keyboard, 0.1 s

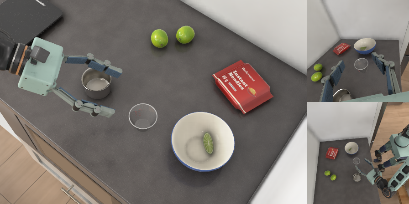R -64 697 411, 90 42 -10, -11 0 -99, 90. Camera 857, 4 87 48, 100 -5 0

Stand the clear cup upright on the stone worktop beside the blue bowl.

esc
